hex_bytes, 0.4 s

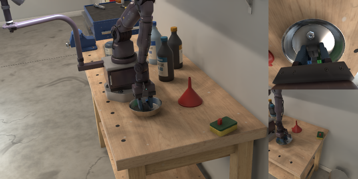R -20 761 1415, 2 100 -9, -97 0 -25, 37. Camera 793, -4 43 90, 100 9 0

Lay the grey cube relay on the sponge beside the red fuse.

80A8007B6800800800FFB
